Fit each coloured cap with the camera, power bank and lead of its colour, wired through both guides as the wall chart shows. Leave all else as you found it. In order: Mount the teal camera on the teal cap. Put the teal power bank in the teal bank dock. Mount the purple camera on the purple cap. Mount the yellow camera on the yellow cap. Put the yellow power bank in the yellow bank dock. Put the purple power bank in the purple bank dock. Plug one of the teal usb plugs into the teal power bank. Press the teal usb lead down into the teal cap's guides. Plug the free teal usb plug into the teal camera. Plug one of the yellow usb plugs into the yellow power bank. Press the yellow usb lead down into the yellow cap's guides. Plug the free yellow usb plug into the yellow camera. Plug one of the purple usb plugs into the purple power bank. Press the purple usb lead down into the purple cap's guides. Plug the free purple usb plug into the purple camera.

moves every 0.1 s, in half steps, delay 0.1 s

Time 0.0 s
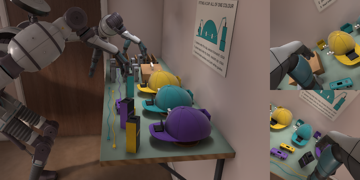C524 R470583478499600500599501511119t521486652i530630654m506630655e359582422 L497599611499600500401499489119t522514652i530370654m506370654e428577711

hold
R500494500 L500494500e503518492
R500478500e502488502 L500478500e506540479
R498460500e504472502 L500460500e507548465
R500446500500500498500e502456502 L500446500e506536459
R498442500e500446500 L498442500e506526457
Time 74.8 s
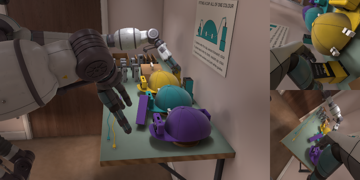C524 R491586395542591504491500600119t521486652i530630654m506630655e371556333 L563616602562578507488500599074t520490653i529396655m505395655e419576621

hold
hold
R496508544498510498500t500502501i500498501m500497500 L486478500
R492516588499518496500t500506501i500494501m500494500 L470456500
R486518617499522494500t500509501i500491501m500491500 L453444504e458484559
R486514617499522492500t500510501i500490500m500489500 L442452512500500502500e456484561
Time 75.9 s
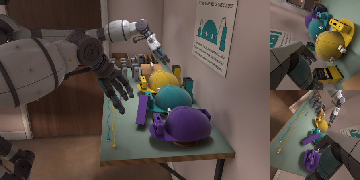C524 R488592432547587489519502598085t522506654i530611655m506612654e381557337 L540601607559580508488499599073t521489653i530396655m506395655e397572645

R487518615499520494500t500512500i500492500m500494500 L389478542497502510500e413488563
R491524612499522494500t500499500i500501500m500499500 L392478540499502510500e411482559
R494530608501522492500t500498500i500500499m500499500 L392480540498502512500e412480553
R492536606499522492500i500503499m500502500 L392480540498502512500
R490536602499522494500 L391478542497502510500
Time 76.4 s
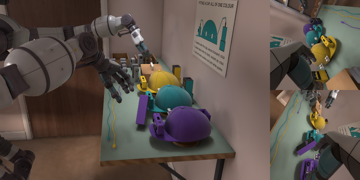C524 R486597460549584479537501593083t522507654i530610655m506610654e401561349 L512596617553584507489499599073t521489653i530396655m506395655e374568660

R492534592499518494500e582520567 L391478542497502510500
R494528578499516494500e569516560 L391478542496502512500
R495520556499512496500 L392476540498502512500
R495514538500508498500 L394476538499502510500
R500506518 L405480534499500508500
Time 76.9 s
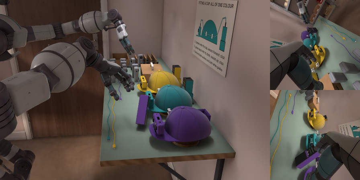C524 R485605479549582471551501586084t522506654i530610654m506611654e417565362 L482590629546588505490500600073t521489653i530396655m506395655e352564668

R499502506 L419484530499500508500
L441486522
L460492515497502506500
L481498508
hold
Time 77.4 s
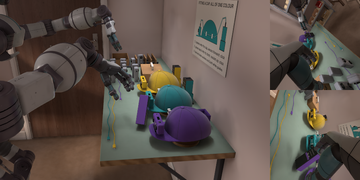C524 R485605480549582471551500586084t521506654i530610654m506611654e417565363 L468587633543590504491500600073t521489653i530396655m506395655e339561671

L502500502
hold
hold
hold
hold
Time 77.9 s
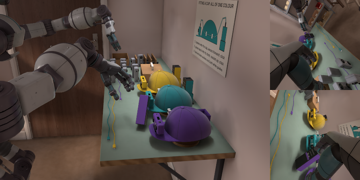C524 R485605480549582471551500586084t521506654i530610654m506611654e417565363 L468587634542591504491500600073t521489653i530396655m506395655e340561671

L500498500
hold
hold
hold
R511500506504514501500i500497500m500498500
R523500511510530503500t500503499i500494500m500495500
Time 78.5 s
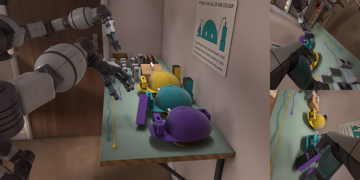C524 R485605480549582470551500586084t521506654i530610654m506611654e418566364 L468587634542591504491500600073t521489653i530396655m506395655e340561671

R528500516511538506500t500507499i500494500m500491500 L500502500
R530498516511538506500t500509500i500494500m500495500
R528498516512536504500t500505500i500495500m500495500e533506541
R528496514512536504500t500501500i500499500m500499500e531502538
R526496514512538504500t500509499i500494500m500496499e533500543
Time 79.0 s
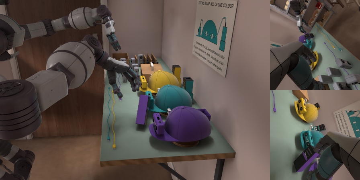C524 R491605483535587466575495565068t522514653i530601654m506602655e427568374 L468587634542591504491500600073t521489653i530396655m506395655e340560671

R528498514512538504500t499500500i500499500m500499500
R528498514512538504500t500504500i500497500m500498500
R529498512512536504500t500498500i500501500
R527498512512536504500t500499500
R529498512512538504500i500501500
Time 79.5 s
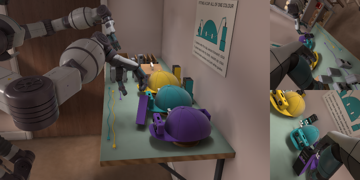C524 R498604486520592466593493537062t521517653i530599654m506600654e434570385 L468587634542591504491500600073t521489653i530396655m506395655e340561671

R529498512512538504500m500501500
R529500512511536506500e522502543
R527500512511536506500e521500541
R527498510512538504500
R527500512512538504500
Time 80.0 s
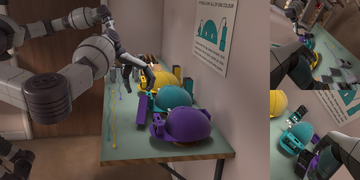C524 R504604489506596472600495504064t521516653i530600654m506601654e440571396 L468587634542591504491500600073t521489653i530396655m506395655e340561671

R527500512512536504500
R525500509510532503500
R521498509508526503500
R515498506506520501500e509490521
R508498503504512501500e507480511
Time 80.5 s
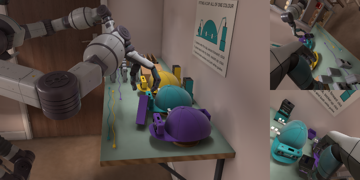C524 R510604492496598480597500476064t521516653i530600654m506601654e443573405 L468587634542591504491500600073t521489653i530396655m506395655e340561671

R504498501502506500500e503486504
Re502494502
hold
hold
hold
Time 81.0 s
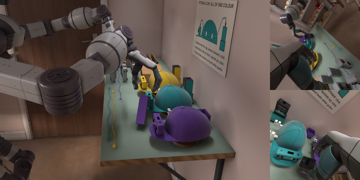C524 R510604493495598482596500472064t521516653i530600654m506601654e443571405 L468587634542591504491500600073t521489653i530396655m506395655e340561671

R500518498t500503500i500497500m500497500
R501536496t500508500i500495500m500498500
R501548494t500501500i500499500m500499500
R501542494t500503500i500498500m500499500
R499536494t500498500i500501500
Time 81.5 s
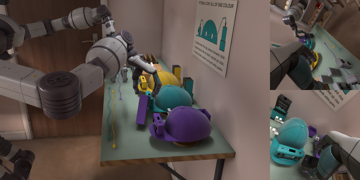C524 R510612492494598482596500472058t521520653i530597654m506599654e442575404 L468587633542591504491500600073t521489653i530396655m506395655e340561671

R497532496
R497526496m500499500
R498516498
R500506498
hold
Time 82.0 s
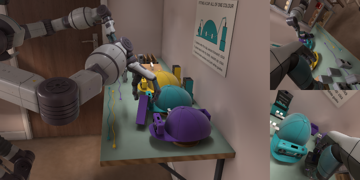C524 R510617491495598482596500472058t521519653i530597654m506597654e441578403 L468587634542591504491500600073t521489653i530396655m506395655e340561671

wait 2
Rt500503500i500497500m500497500
Rt500505500i500495500m500495500
hold
Rt500504500i500496500m500495500
Rt500503500i500496500m500495500
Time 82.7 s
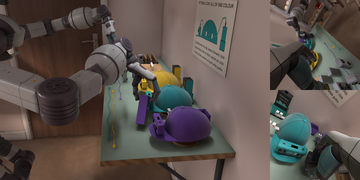C524 R510617491495598482596500472048t521524653i530592654m506592654e441578403 L468587634542591504491500600073t521489653i530396655m506395655e340561671

Rt500503500i500496500m500495500
Rt500503500i500496500m500495500
Rt500504500i500496500m500501500
R500502500t500504500i500496500
Rt500499500i500501500m500499500e500494498
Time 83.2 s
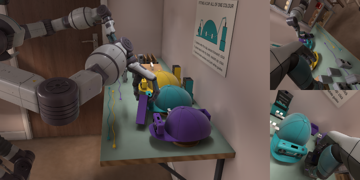C524 R510617491495598482596500472040t521528653i530588655m506589654e441578403 L468587634542591504491500600073t521489653i530396655m506395655e340561671

Rt501508498i500494499m500495499
Rt502519496i500487497m500491498
Rt502527493i500482496m500490497
Rm500490497
Rt502526493i500482495m500489497
hold
R497498494506502499500
